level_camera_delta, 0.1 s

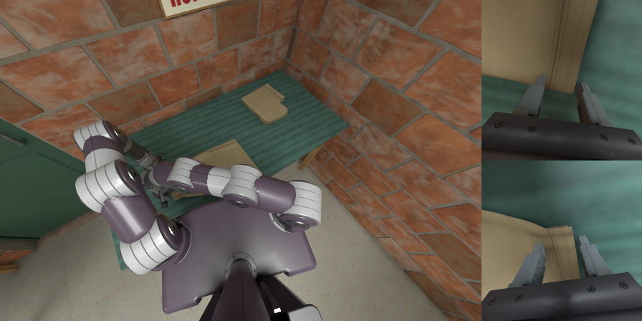R -346 821 235, 5 100 4, -85 6 -53, 53. L -425 832 361, 7 100 5, -84 8 -53, 51. Base. Camera 1653, 0 89 46, 100 0 0

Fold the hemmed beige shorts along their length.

R499510499501499499500 L500501500500500500500
